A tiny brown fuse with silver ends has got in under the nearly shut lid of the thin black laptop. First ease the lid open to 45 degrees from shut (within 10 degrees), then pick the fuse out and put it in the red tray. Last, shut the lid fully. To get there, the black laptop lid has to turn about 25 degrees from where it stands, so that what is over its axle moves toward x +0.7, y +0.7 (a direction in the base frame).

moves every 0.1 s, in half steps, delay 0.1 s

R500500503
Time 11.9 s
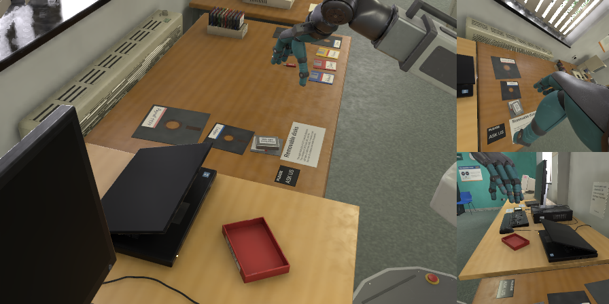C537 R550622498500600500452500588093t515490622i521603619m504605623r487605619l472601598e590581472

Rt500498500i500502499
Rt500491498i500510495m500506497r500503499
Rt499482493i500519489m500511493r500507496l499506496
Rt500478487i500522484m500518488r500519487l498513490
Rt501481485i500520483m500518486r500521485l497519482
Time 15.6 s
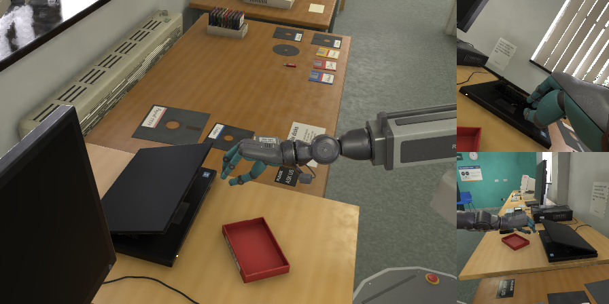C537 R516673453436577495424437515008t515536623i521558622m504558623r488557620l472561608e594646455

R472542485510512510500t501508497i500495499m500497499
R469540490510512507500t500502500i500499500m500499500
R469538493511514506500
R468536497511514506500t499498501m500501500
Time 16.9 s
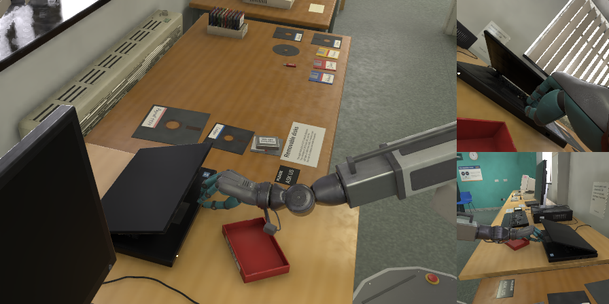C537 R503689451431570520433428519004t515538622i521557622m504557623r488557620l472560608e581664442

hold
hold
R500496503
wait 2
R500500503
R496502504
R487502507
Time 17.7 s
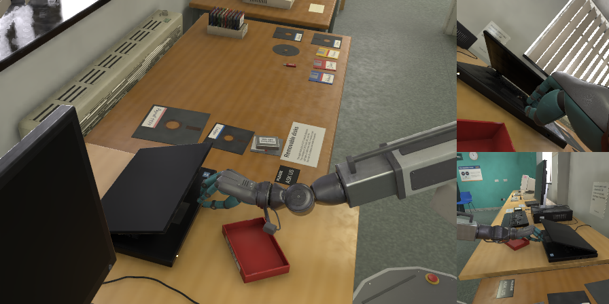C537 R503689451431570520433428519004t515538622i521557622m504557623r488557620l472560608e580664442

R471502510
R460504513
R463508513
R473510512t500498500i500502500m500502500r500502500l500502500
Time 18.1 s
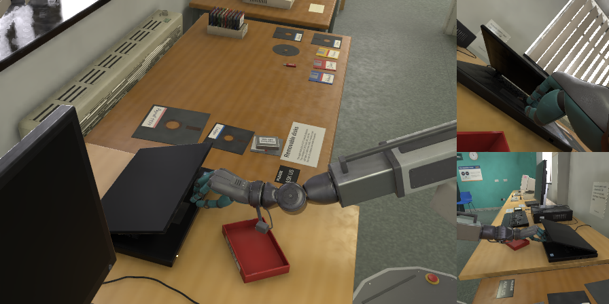C537 R497690453431570520433428519004t515538622i521557622m504557623r488557620l472560608e574666444

R486506508500502503500t500495500i500505501m500506500r500506500l501505500
R491498505501502504500t500489500i500509501m500510500r500507499l500508500
R491492505501500507500t500482501i500511501m500515500r500508499l501507500
R491488505503498509500t500477501i500511500m500518500r500509500l500511500
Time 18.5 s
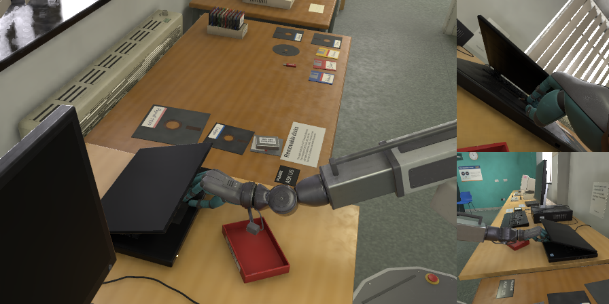C537 R494690454429568521435426519009t515537620i521563623m504560622r488563619l472566608e572668444

R491484505504500510500t500473501i500511500m500522500r500511500l500511499
R493482504504500510500t500469501i500511500m500523499r500512500l500512499
R493482504503500509500t500466499i500512500m500527498r500513500l500512498
R491486505503500509500t500464497i500512500m501528497r500513500l500511497
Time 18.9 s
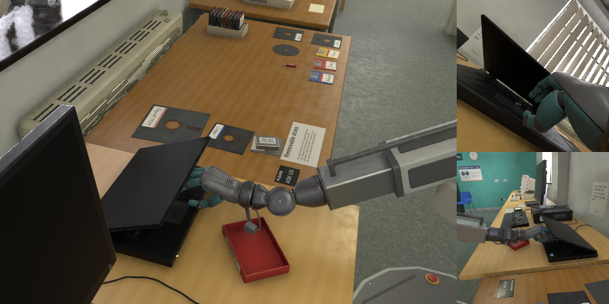C537 R492687454425562522440422518041t515521620i521577623m504577622r487576619l472578607e571668444

R490486504503500509500t500463495i500512499m500528496r500513500l500511497
R493488504503500509500t500462494i500511499m500527496r500512500l500510497
R493486504503500509500t502462493i500511498m500525495r500512500l500508497
R493488504504500507500t496464492i500510498m500523495r500512500l500508497
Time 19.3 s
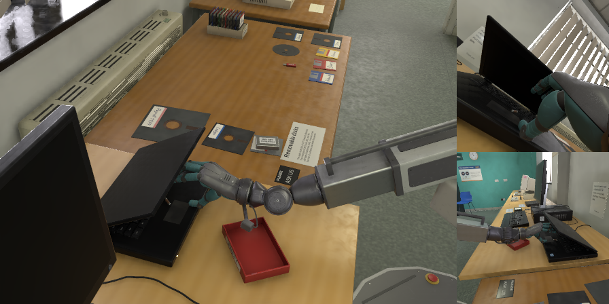C537 R490684455422558523444419517077t516505622i521591622m505601620r487591619l472592603e569668445

R491488503504498507500t501463489i500510497m500520494r500512500l500508496
R491490503504498507500t497464487i500510496m500519493r500509499
R488492505503500506500t503463483i500512495m500522490r500511496l500508495
R486494505503500506500t502463479i500511494m500526486l499510493
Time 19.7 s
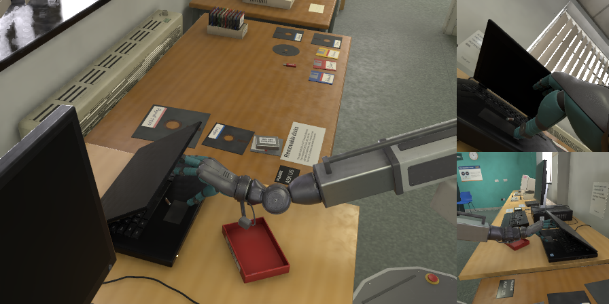C537 R488680456419554523448416516093t516493624i521604619m504609620r487605619l472600599e567667445

R484494506503500506500t505461476i500511493m500530482r500510494l499513490
R484494506503500506500t504462475i500511492m500532478r500510493
R484496506503500506500t504464470i500510492m500530477r500507495l499509491
R486498505t501469470m499526479r500508494l499505495
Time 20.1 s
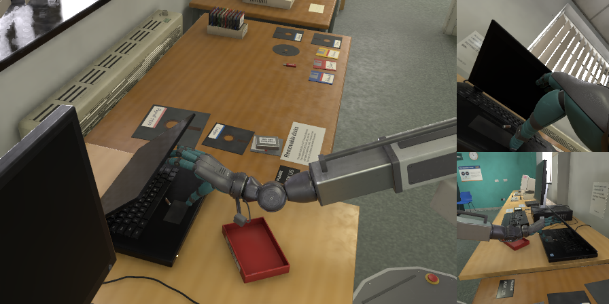C537 R486678457418552524450415516093t518479619i521616612m505618614r487615613l471612590e565667446

Rt503472469r500506496l499504496
Rt498478473m499518487
R499506501t497487486i500498501m500512490
Rt499510507i500491505m500499501
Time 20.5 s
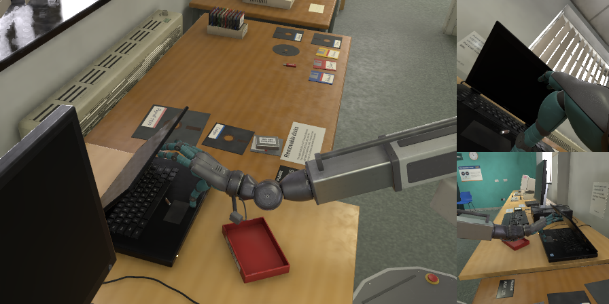C537 R484677457418552524451414515093t516464606i521622607m504630604r487624607l470618585e563666446

R500506503503498503500t500516511i500488506m501496502
Rt500516511i499490506m500493504r500499501
Rt502514511i497492506m500468513r500480508l500494506
Rt503511508i496494506m500433503r500441506l503466518
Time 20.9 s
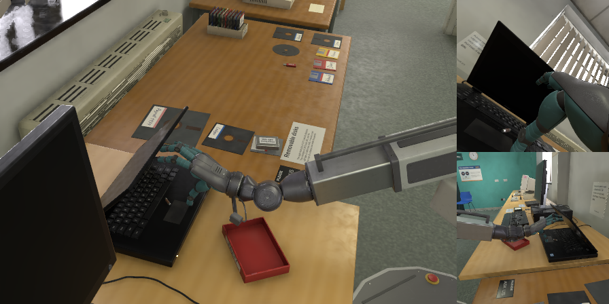C537 R484678457418551524451414515093t515476614i521612612m504627605r487624607l470618585e563667446

Rt499510505i496498503m502421489r502419485l507434511
Rt499505502i497494503m503437472r504428465l510425485
Rt499503500i498496501m502470478r504460465l508447472
R500498503t498501499r502487483l505476476
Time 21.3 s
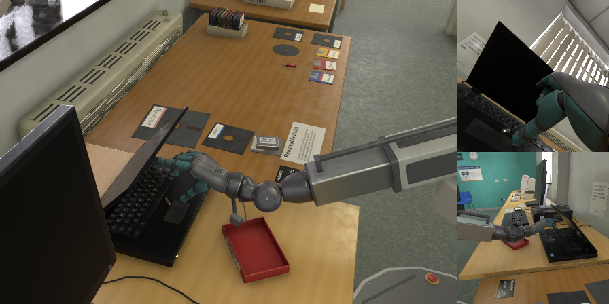C537 R484678457417550524452414514070t515489622i516605618m506543596r490538593l478546592e564668446

Rt500501499m500496494l503493487
Rt500502500i500499501r500499496l502497493
R506498500502496496500t501505500i500496501
R511498500502494490500t500508500i500493502
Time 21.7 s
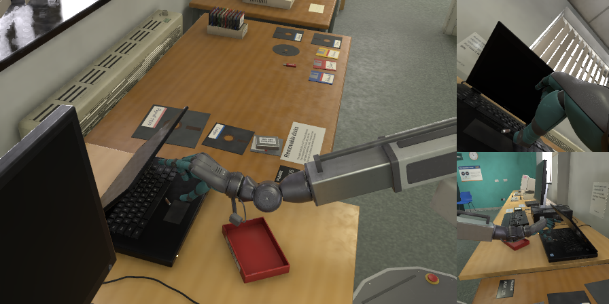C537 R484678457417551524451414514064t515491622i515603619m506536587r491532581l481533572e564667447

R517496498503490483500t500511500i500491503
R521496497504486477500t500510499i500491502
R523494495505482476500t500511494i500490497
R523494495505482476500t500511488i500490491
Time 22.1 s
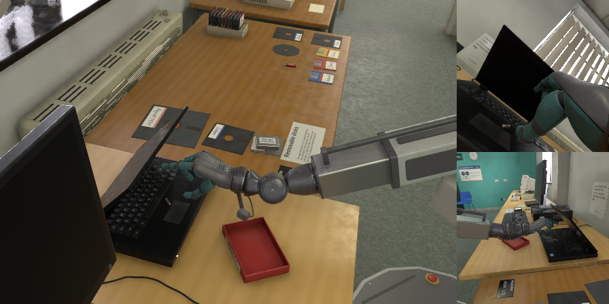C537 R488677456423560519440420507047t515503621i516592621m506536587r491532579l481532570e568660450

R523494495507482475500t500510487i500490485
R524494497507482475500t501509490i501490487
R524494497507482475500t501509493i501490492
R524494494507482475500t501510495i501489497
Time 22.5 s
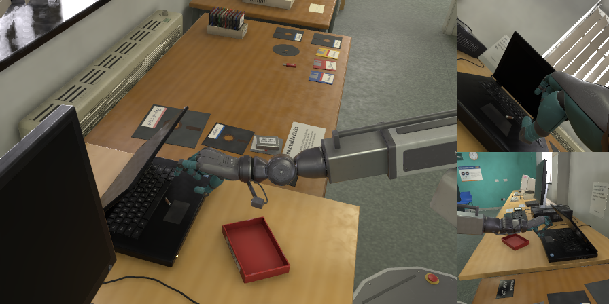C537 R493677454432572513427432495027t516515608i516579607m506536587r491532579l481532570e572651454

R523494495507480475500t501511497i501491499
R523496495507480475500t501511498i501491499
R523494495507480475500
R523496495507482475500t500501500i501495499
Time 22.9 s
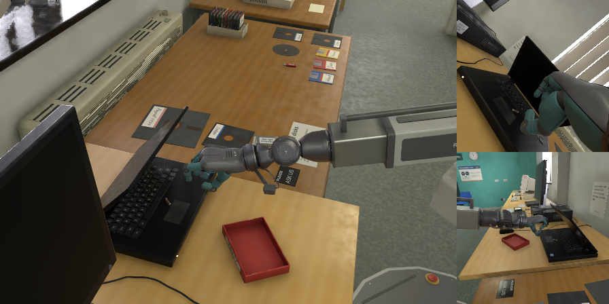C537 R497676452443582509418445482011t517526604i517569606m506536587r491532579l481532570e573645456

R519498496507482475500
R511502498505480476500t500499500
R497506500505480476500t500502500
R486512502505482476500
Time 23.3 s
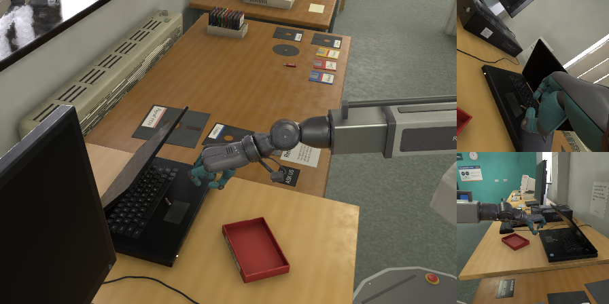C537 R502677451459591506413463467007t517529604i518565605m506536587r491532579l481532570e569637460

R474516505505484476500t501504498i501494498m500500499r500499498l501500499
R466520507505484476500t500501500i500499500m500501500r500500499l501500500
R461524508505484476500t500503499i500497499m500501500
R459524508505484476500t499500501i499502501
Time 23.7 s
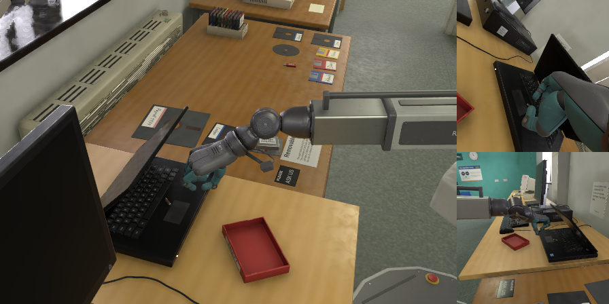C537 R496681451475597506413480455002t518532603i519562604m506536586r491531578l482532570e554635463

R459522508505484476500m500500501
R461522508504486477500t500499501
R469518507502488482500i500501500
R479512506501490486500
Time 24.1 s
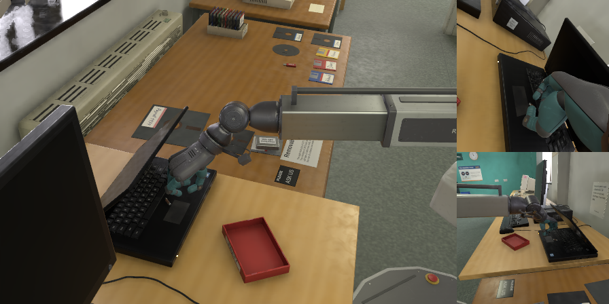C537 R489686453491599507416496446003t517532604i518563605m506537587r491532578l482532570e538635466

R490506504
R497502503
hold
hold
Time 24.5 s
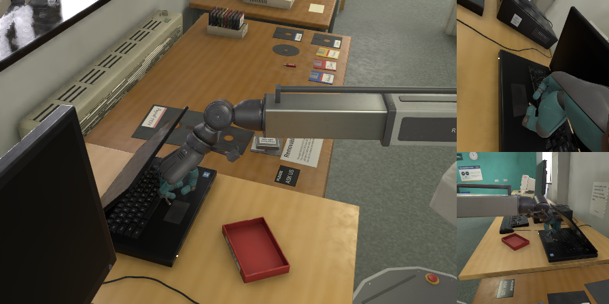C537 R487688453495600507418500443003t517532604i518564605m506537587r491532578l482532570e535635467

R500498503500504500500
R500498503500506500500
R501496501500508500500
R503498503500506500500
R503498503500504500500
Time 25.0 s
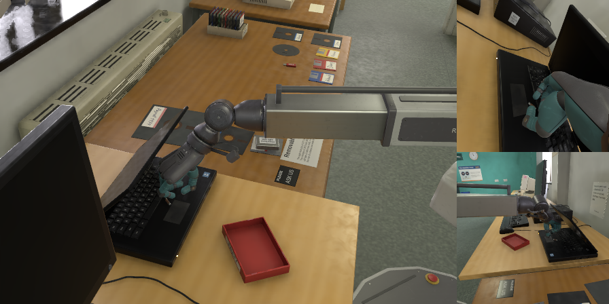C537 R487687453495600507416500446003t517532604i518564605m506537587r491532578l482532570e536635466

R500500503
hold
hold
R484506506500494500500
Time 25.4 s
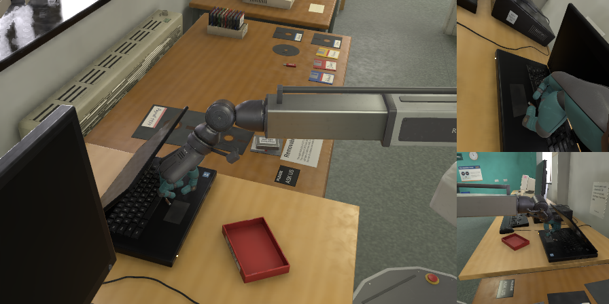C537 R487687453496600507415500447003t517532604i518564605m506537587r491532578l482532570e536635466

R468514510500488500500
R463522510500484500500
R471524507499486501500
R484522506
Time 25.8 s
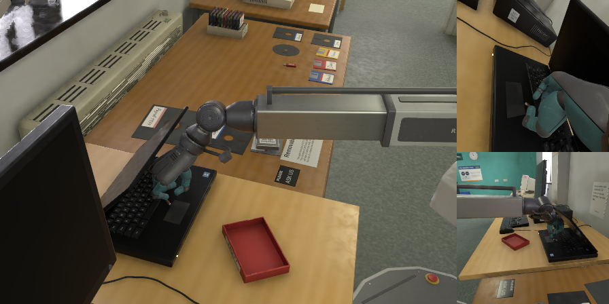C537 R481691455495600507420500440003t517532604i518564605m506537587r491532578l482532570e528638469

R494520505500498500500
R500518503
R501516501
hold
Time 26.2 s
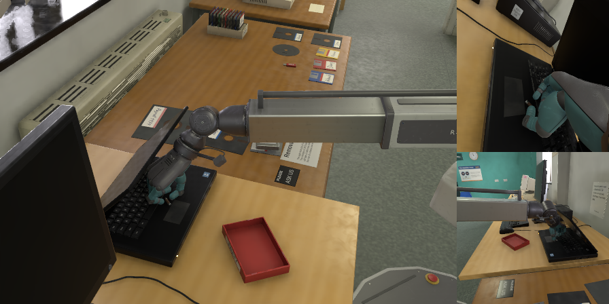C537 R479695455495600507421500439003t517532604i518564605m506537587r491532578l482532570e527642470

hold
R500500503
hold
hold
Ri499501501
hold
R501502501
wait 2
Rt500504499i500497500
Rt500505500i501496500
hold
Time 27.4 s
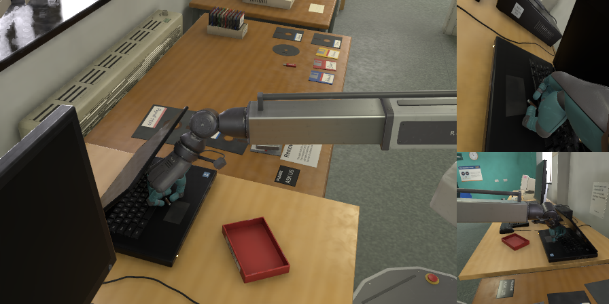C537 R479696455495600507421500439001t517533604i518562604m506536587r491532578l482532570e527642470

Rt500503500i501496500
Ri500496500
Ri500496499
R500500503t500502500i500496499
